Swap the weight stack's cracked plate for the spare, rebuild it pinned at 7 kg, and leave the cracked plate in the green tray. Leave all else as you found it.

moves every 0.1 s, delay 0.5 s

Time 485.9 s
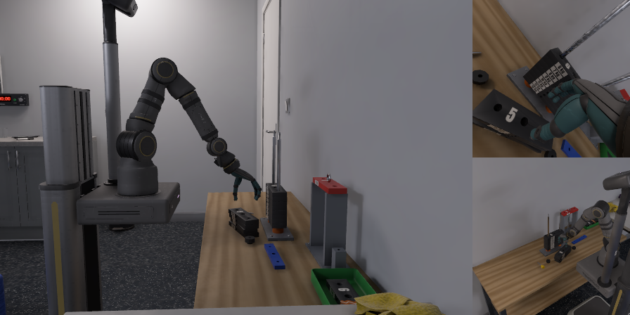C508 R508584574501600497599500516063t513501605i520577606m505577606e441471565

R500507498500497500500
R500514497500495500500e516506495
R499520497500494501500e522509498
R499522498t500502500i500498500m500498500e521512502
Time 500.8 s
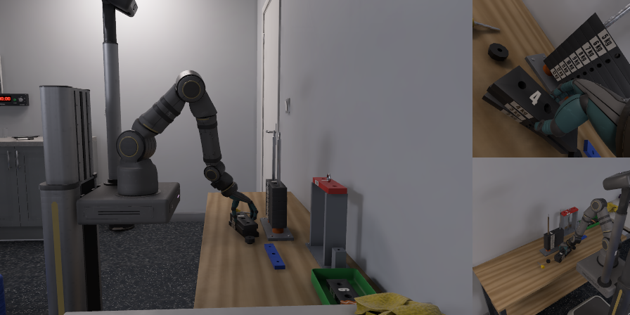C508 R507601573501600496598499522043t513513604i519567605m505570605e465483538

R500498499502500501500e499525461
R501494498505499502500e493513470
R501483498507499503500t502543482i499477495
R502463499
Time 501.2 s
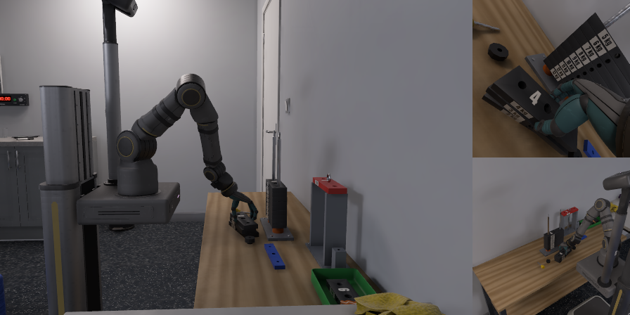C508 R507601573501600496598500522043t513513604i519567605m505570605e467489525

R502445499
R503431500501502500500
R504431500500503500500
R504436501500504500500
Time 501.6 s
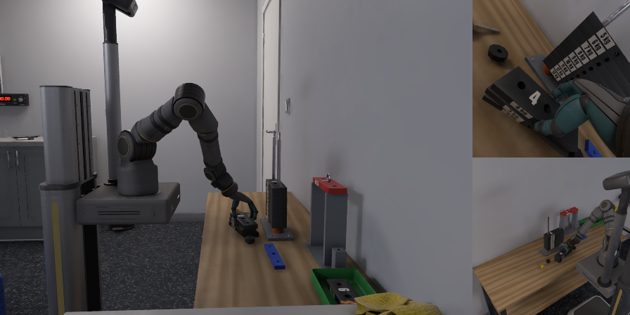C508 R508599573499600501597501523043t513513604i519567605m505570605e465495514

R505442502501504499500e445468546
R506445502501504499500e458485517
R506447501501504500500e473499483
R505445500500504500500e484508463
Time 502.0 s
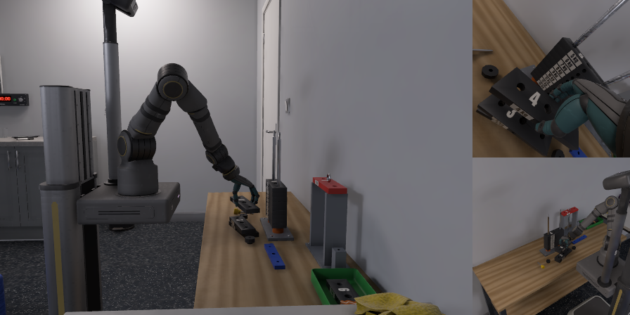C508 R509579572498600503598501521043t511513604i519567605m505571605e448475523

R505437501501506500500e490512457
R506432500501507500500e493512463
R506429500501508500500e495509475
R506429500500509500500e497506487
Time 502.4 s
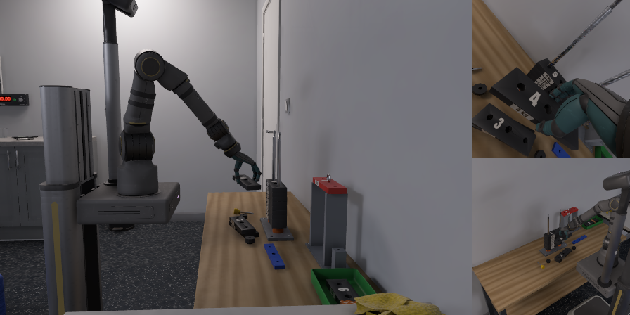C508 R510561573499600503599501516043t511513604i519567605m505571605e432466532

R507430501500510500500e500502497
R511434501500510500500
R523445502501508500500
R536459502501506500500
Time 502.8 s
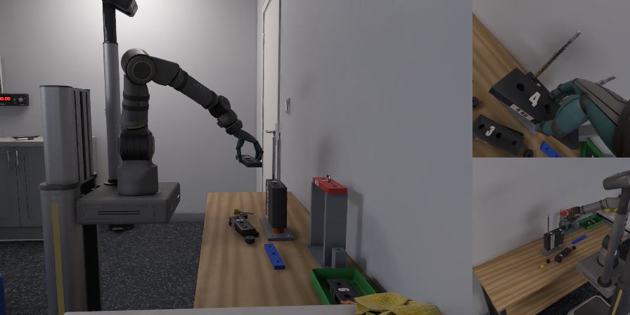C508 R512539573499600503600501508043t511513604i519567605m505571605e428470519

R549476502
R553489502500502499500t506543482e534500529
R546496502
R534499501
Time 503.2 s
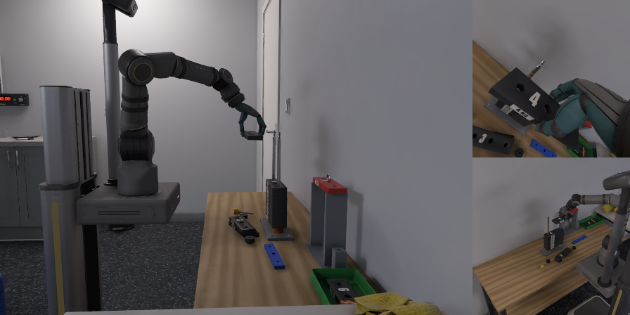C508 R516517573499600503600501497043t511513604i519567605m505571605e429470520

R519499500
hold
hold
R500497499
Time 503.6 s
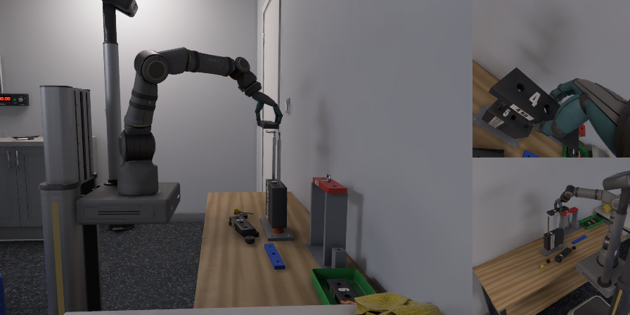C508 R533512575498600504600502494043t511513604i519567605m505571605e440469530

hold
hold
Re495496508
Re491494514
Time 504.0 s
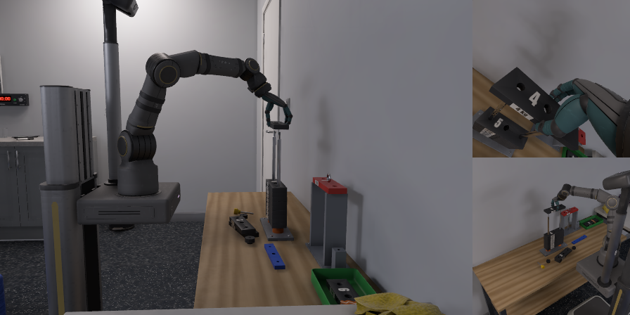C508 R538513575499600503600501493043t512513604i519567605m505571605e445471531

Re489492518
Re491494516
hold
hold
hold
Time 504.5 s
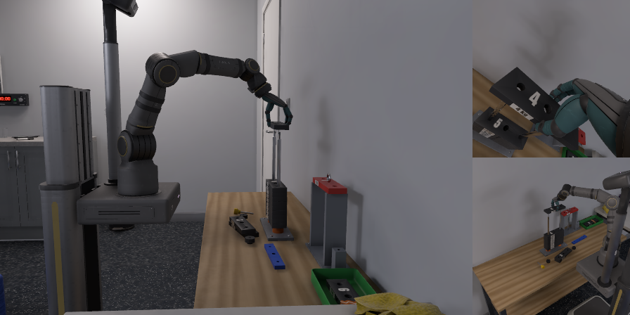C508 R538513575499600503600501494043t512513604i519567605m505571605e444470533

hold
R499497499499500499500
R499499500498500499500
R498501501497500499500
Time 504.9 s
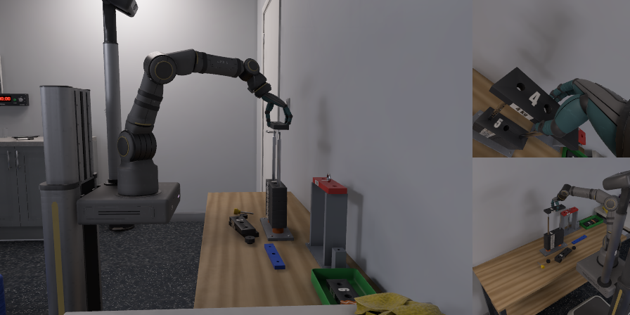C508 R538513575499600503600501493043t512513604i519567605m505571605e441468537

R498502502497500499500
R499502501
R499502500
R499503499
R499503499
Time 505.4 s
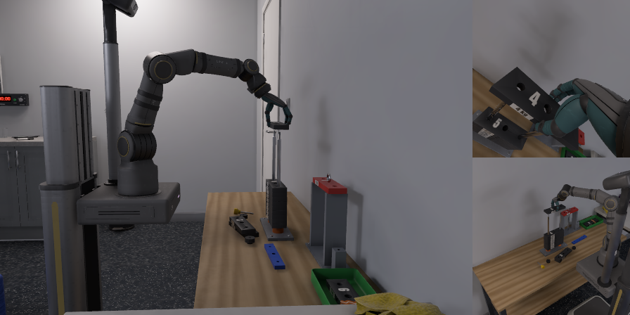C508 R537514575500600501600500494043t512513604i519567605m505571605e441468537

R500503499
R500503500
R500503500
R499504499
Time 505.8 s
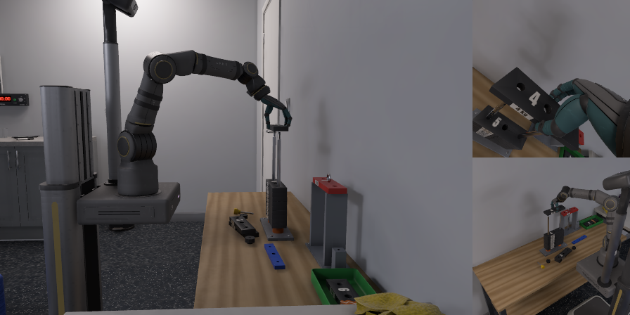C508 R537516575501600499600499494043t512513604i519567605m505571605e441468538

R499503499
R500503499
R500503499
R500503499
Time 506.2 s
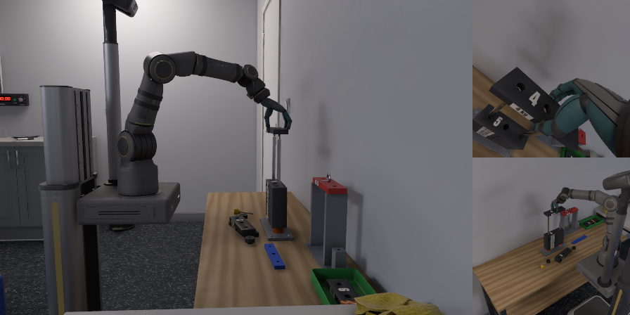C508 R537519575501600500600499493043t512513604i519567605m505571605e441468538

R499503499
R499503499
R499503499
R500503499
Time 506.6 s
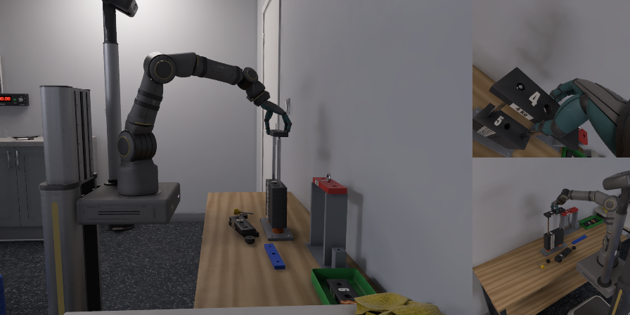C508 R537521575501600499600499494043t512513604i519567605m505571605e441468538

R500503499
hold
hold
hold
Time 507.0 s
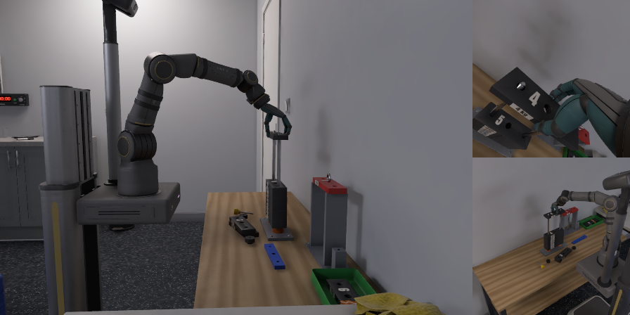C508 R537523575501600500600499494043t512513604i519567605m505571605e441468538

hold
hold
R499496500
hold
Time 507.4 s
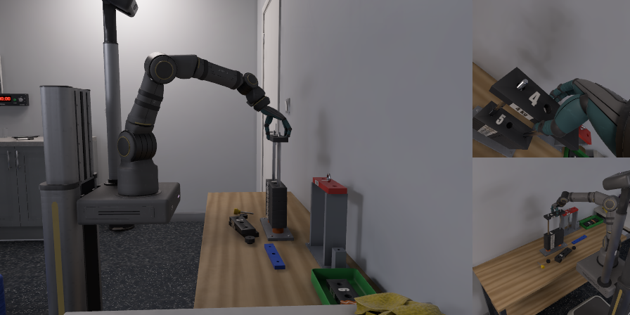C508 R537525575501600499600499493043t512513604i519567605m505571605e442468538

hold
R499501499
R499508499
R499517499
R499525500
R499529500
R499531499
R499531499
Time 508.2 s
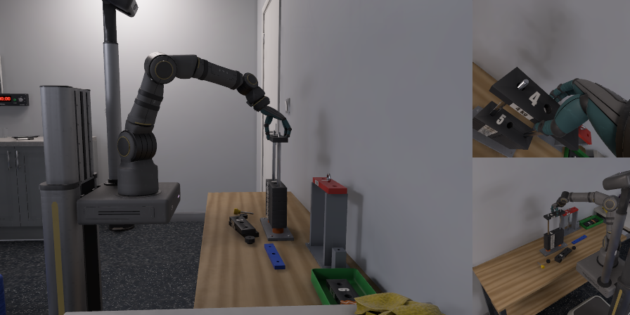C508 R537526575501600500600499493043t512513604i519567605m505571605e442468538

R499531499
R499531499
R499531500e514507498
R499531500
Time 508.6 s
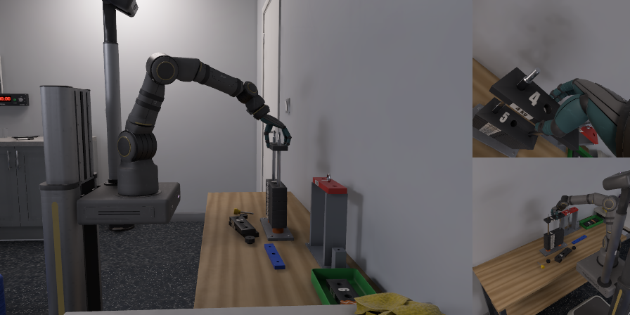C508 R537535575501600499600499493043t512513604i519567605m505571605e444469538

R499530499
R499528499
R499528499t503534489i499482497m500480496
R499522500t501512498i500494499m500493499
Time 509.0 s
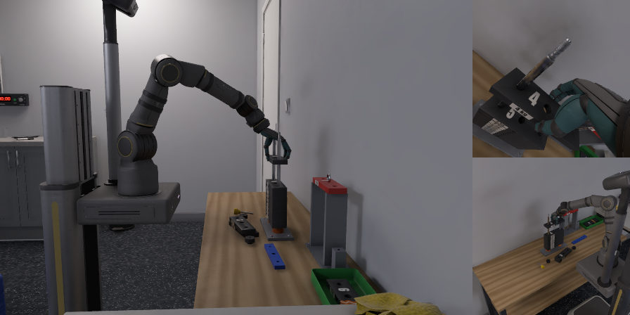C508 R537549575501600499600499494043t512513604i519567605m505571605e448471537

R499515499t500499500i500501500m499500500
R499506500t500499500m500501500
Rt500499500i499501500m500501500
Rt500499500i500502500m500502500
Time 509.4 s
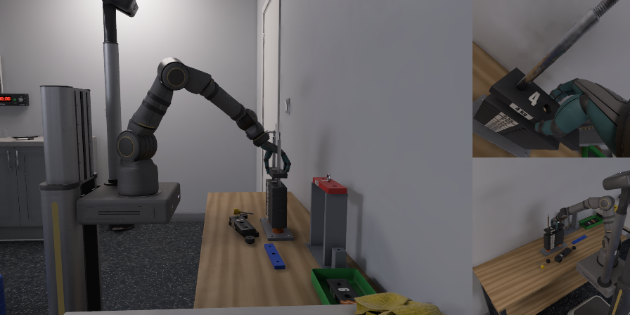C508 R537559575501600500600499494043t512513604i519567605m505571605e453474538

Rt500495500i500505500m500505500
Rt500489500i500511500m500511500
Rt500492500i500508500m500508500
R500498499i500502500m500502500
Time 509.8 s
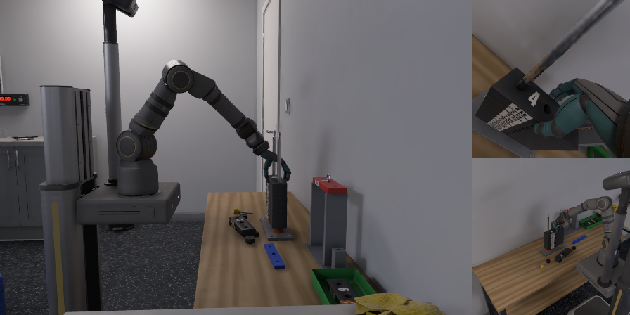C508 R537564575501600500600499494049t512510604i520570605m505573606e455475538

R500490499500498500500t501500500i500497500m500497500
R499480500500496500500m500496500
R494473501500493500500m500496500
R487471501500491501500
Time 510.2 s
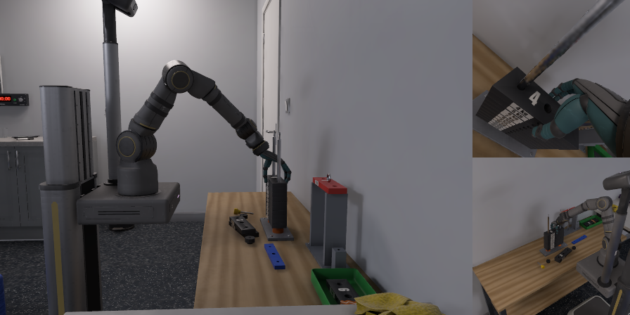C508 R537564575501600500600499494066t512502605i520579605m505582606e455475538

R473478500500492501500
R460487498
R452502497500497500500
R452516496500498500500
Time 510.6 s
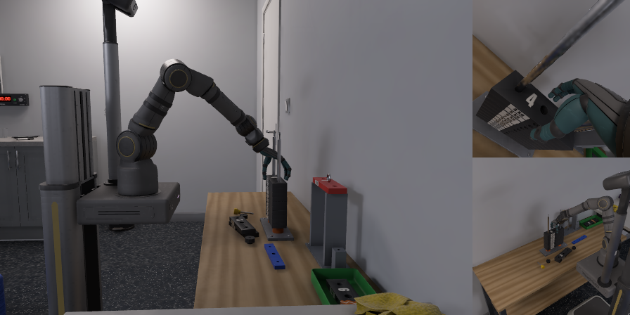C508 R536559576501600500600499498064t513501605i519576605m505579606e452473538

R463532496499497500500
R474543496499495501500
R483551497499494501500
R486554497499493501500e539513484
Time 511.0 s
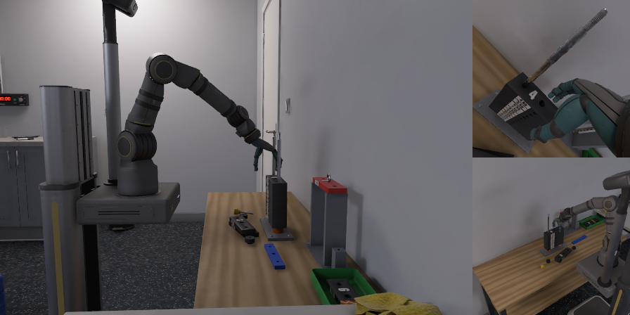C508 R522554575501600500600499506063t513501605i520576605m505577606e438467540

R487556498499493500500
R488556498499493499500
R489552499500493499500
R491542500500494499500
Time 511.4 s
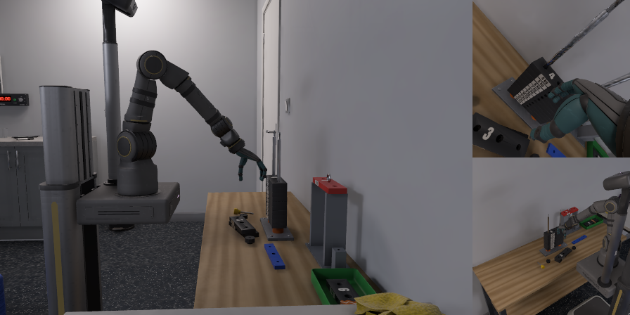C508 R513567574501600498599499510063t513501605i519576605m505577606e436466543

R494529500
R497515499
R499506499
hold
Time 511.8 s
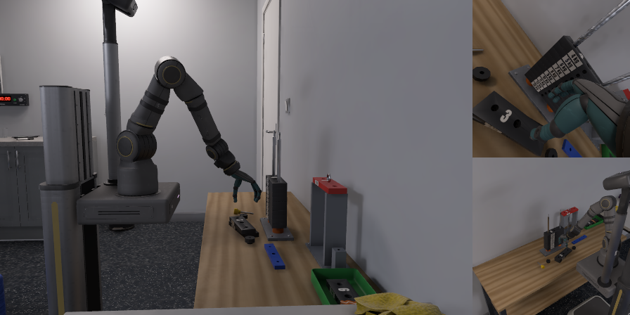C508 R509586573501600497598500518063t513501605i519576605m505577606e454475534

hold
hold
hold
hold
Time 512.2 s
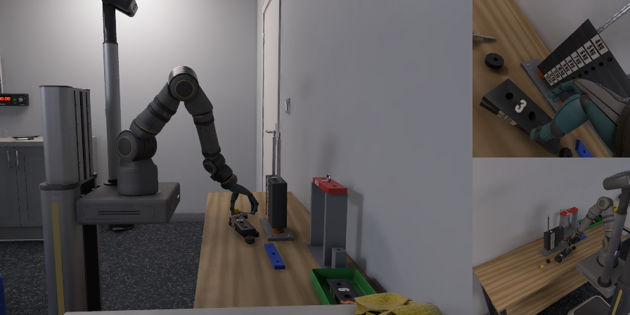C508 R507594573501600497598499521063t513501605i519576605m505577606e461481529

hold
R501500500
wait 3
R499506499500502500500
R497514498500505500500
R497520498500506500500
R498522498500505500500t500503500i500498500m500498500
R499521499t500508500i500492500m500492500
R499517499t500512500i501489500m500488500
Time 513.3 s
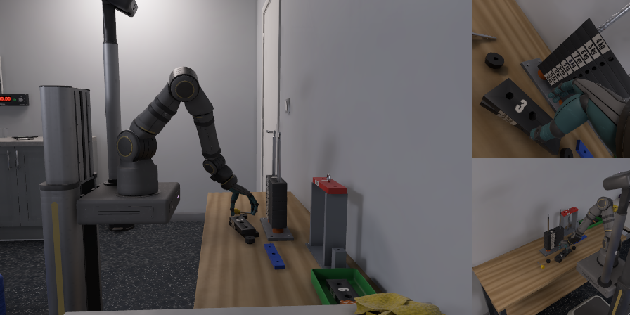C508 R507594573501600497598499521063t513501605i519576605m505577606e462482529

R499511500t500511500i501489500m500488500
Rt500502500i500501500m500499499
Rt501515498i499494499m500491497
Rt502532492i498485497m500483495
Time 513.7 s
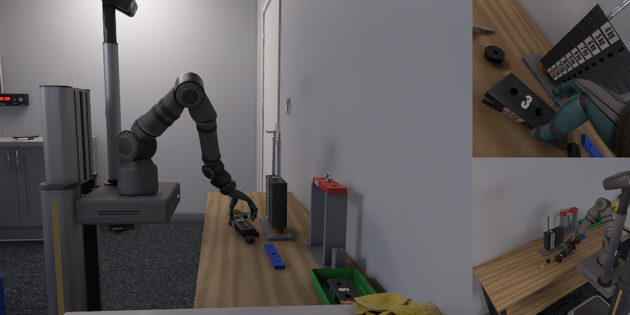C508 R506602573501600497599499515057t513504605i519573606m505574606e468489528

Rt504543484i498477495m500476492
Rt504541485m499476493
Rt504542483i498476494m499473492
Rt504542483
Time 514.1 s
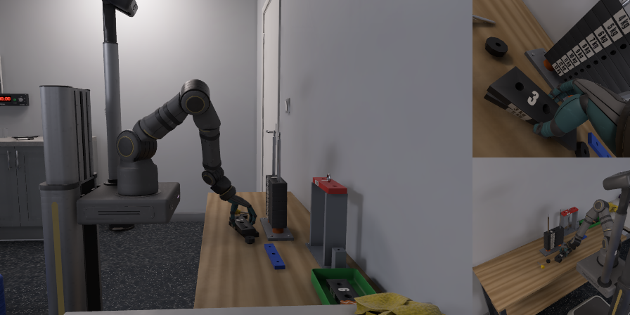C508 R506604573502600497599499515048t513509605i520569606m505571606e470492527

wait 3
R501496499503499502500
R501490498506499503500
R501474497506499502500
R502456498504500501500e463458508
R503443499e450447523
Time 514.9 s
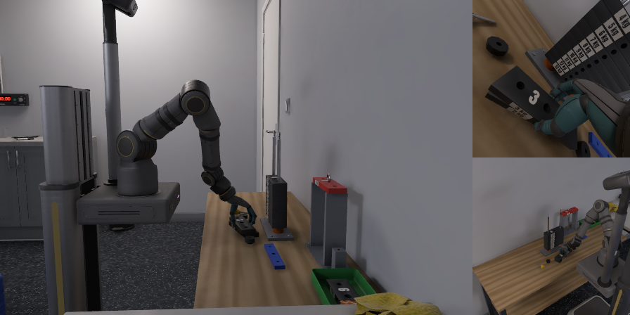C508 R506605573502600497599499515043t513513604i521567605m506571605e470492527

R504434500501502500500
R505436500500502500500
R505441500500503500500
R505449501
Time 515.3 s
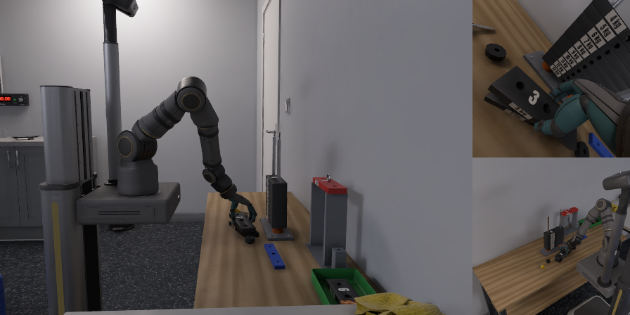C508 R506598572499600503599501516043t514512605i521566605m506570605e464485525

R506457502501502499500
R505464502
R504471500501502499500
R503473500
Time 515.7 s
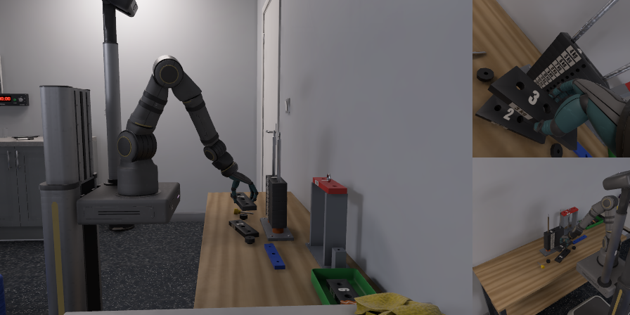C508 R507578572498600502599502514043t513512605i521566605m506570605e443469538

R504470500500502500500
R505461501500502500500
R505453502501503500500
R505444503501504500500
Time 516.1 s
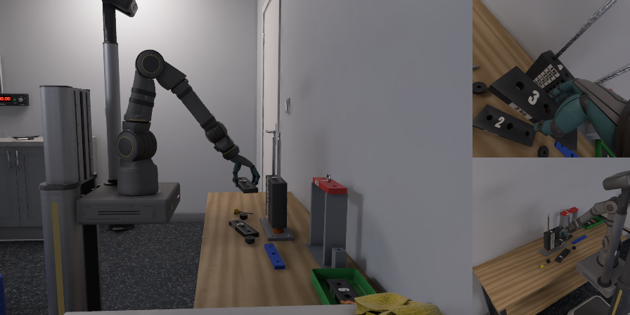C508 R509565572499600503599500511043t514512605i521566605m506570605e429465546

R506438502501505500500
R506434501501506500500t505543482
R507434500501506500500
R509435500500507500500
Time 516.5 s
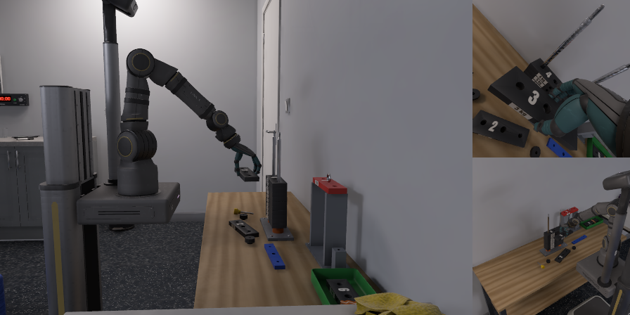C508 R511553572500600502600500508043t514512605i521566605m506570605e420464551

R513438500500507500500
R524448501500506500500
R535462501500504500500
R547478501
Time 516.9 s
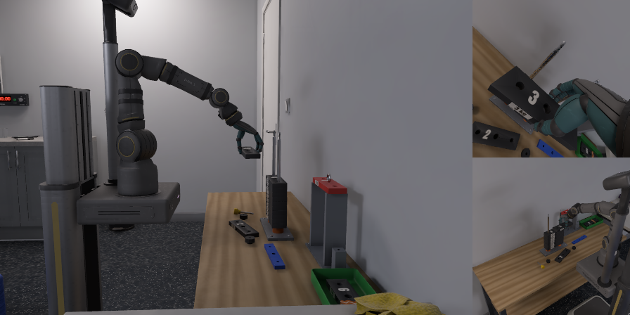C508 R513529573500600504600500501043t515512605i521566605m506570605e412465553

R552490501
R546497501
R534499501
R519499501t502543482
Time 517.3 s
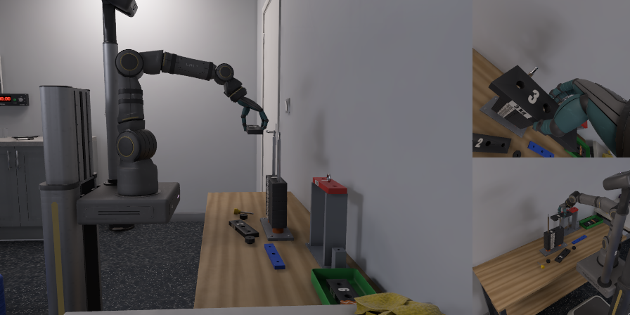C508 R520514574500600503600500495043t515512604i521566605m506570605e418464552

hold
hold
hold
hold
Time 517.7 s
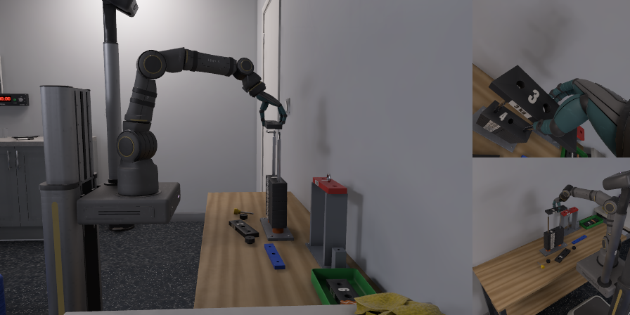C508 R536513574499600503600501494043t516512604i521566605m506570605e436466544

hold
hold
R499496500
hold
hold
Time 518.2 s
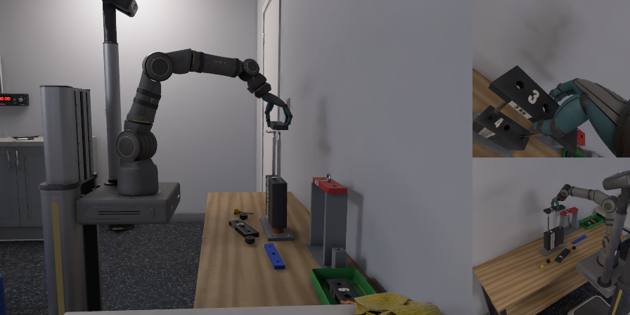C508 R538513575500600503600500494043t515512604i521566605m506570605e438467544

R499497499500500500500t501543482
R499499499498499500500
R498501499497498500500
R499502500496498500500
R499503500
R499503500
R499503499
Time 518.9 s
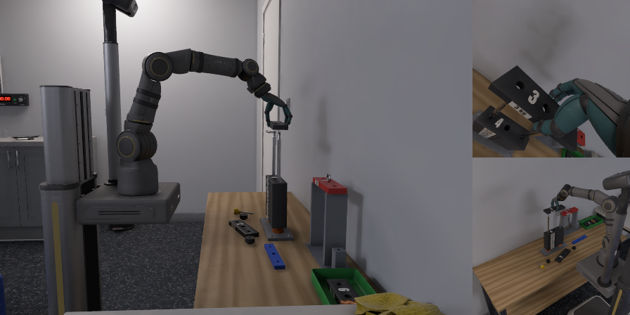C508 R537513575500600502600500494043t513512604i521566605m506570605e438467544

R499503499
R500503499
R500503499
R500503499
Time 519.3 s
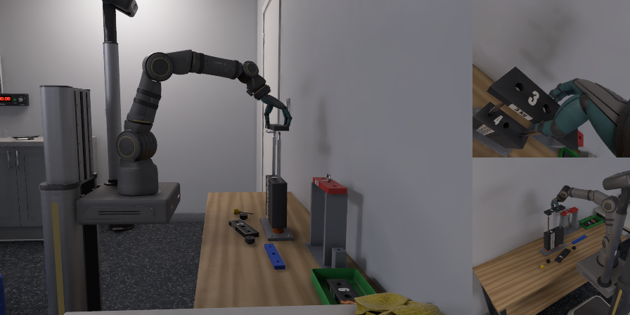C508 R537516575500600498600500496043t513512604i521566605m506570605e438467544

R500504499
R499504499t505543482
R499504499
R499504499
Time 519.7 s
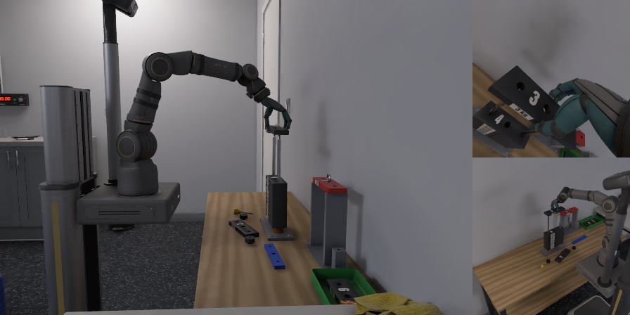C508 R537518575500600499600500496043t512512604i521566605m506570605e438467544

R500496499500500500500
R500496500
Rt506543483i497478495
hold
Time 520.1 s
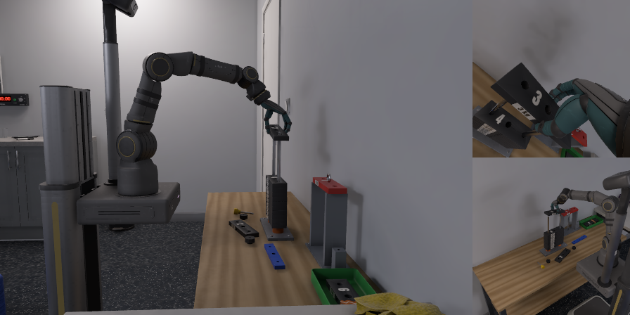C508 R537519575500600499600500496043t512512604i521566605m506570606e438467544

hold
hold
hold
R499494499499500500500
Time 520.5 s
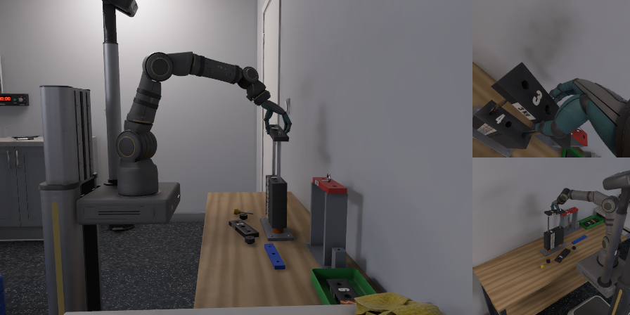C508 R537519575500600499600500496043t512512604i521566605m506570606e438467544

R499492499499500499500
hold
R500495499
R500499499
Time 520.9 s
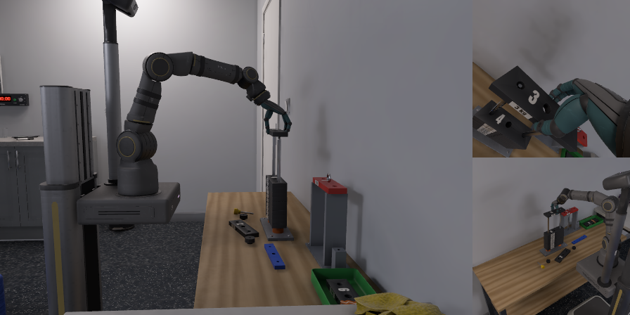C508 R537520575500600499600500496043t515512604i520566605m505569606e438467544

R500502499500500500500
R499503499
R499503499
R499503499
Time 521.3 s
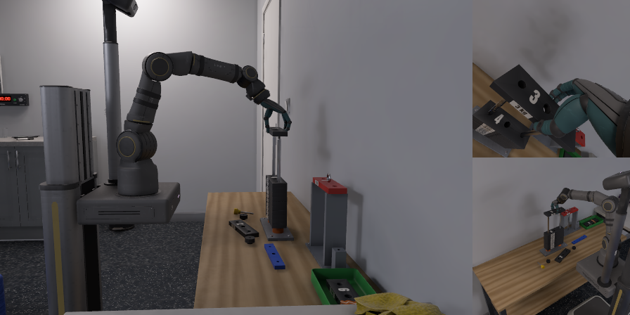C508 R537518575501600498600499496043t515512604i520566605m505569606e438466544

R500503500
R500503500
R500502500
R499503499
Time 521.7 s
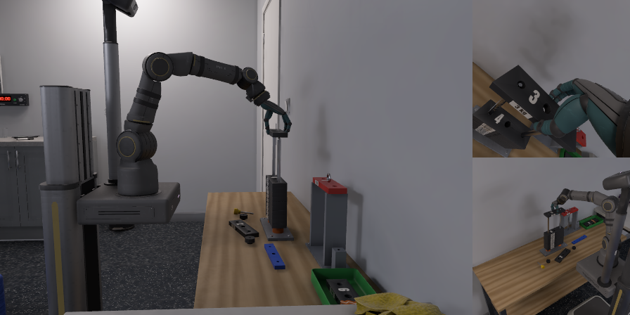C508 R537520575501600497600499496043t515512604i520566605m505569606e438467544

R499503499
R499502499
R499500499
R499498499500500500500
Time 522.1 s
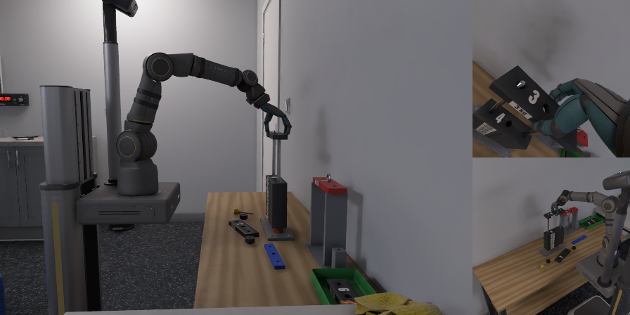C508 R537523575501600497600499496043t515512604i520566605m505569606e438467544

Rt502543482
hold
hold
R499501499
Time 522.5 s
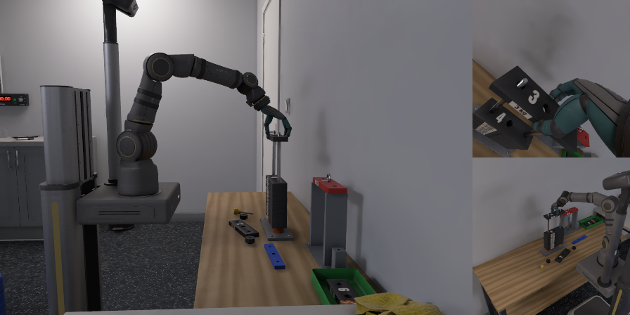C508 R537524575501600497600499496043t515512604i520566605m505570606e439467544

R500507499
R500516499
R500525499
R500530499
R499535498
R500534498
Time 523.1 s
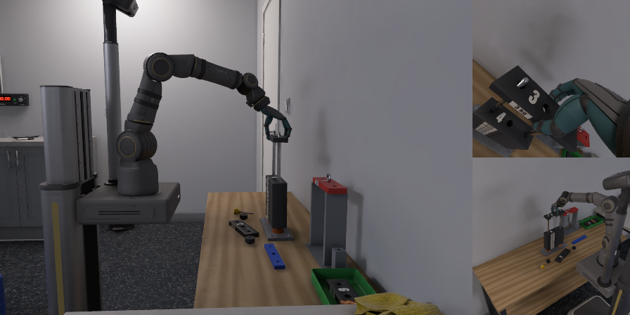C508 R537525575501600497600499496043t514512604i520566605m505570606e439467544

R499533498
R500533498
R499534499
R499532499
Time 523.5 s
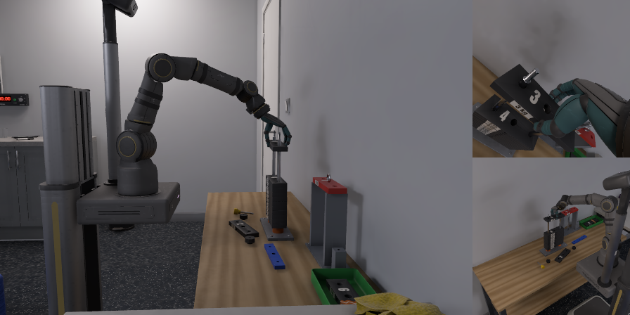C508 R538535575501600497600499496043t514512604i520566605m505569606e442468544

R499536498t501538487i498481496m500478494
R499529498t500517497i499492499m500490498
R499520498t500499500i500499500m499500500
R499510499t500499500i500501500m499501500
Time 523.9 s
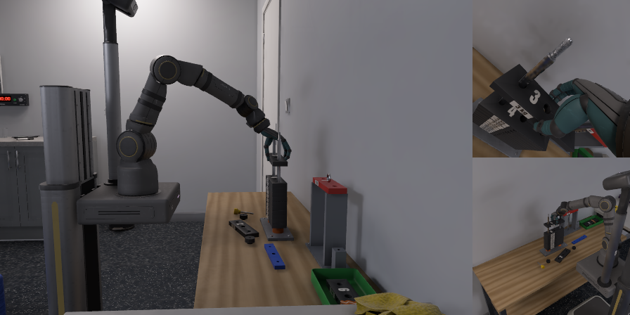C508 R538547575501600497600499496043t514512604i520566605m505569606e446469544

R499503499t500499500i500501500m500501500
Rt500499500i500501500m500502500
Rt500496500i500503500m500504500
Rt499491500i499509500m500509499
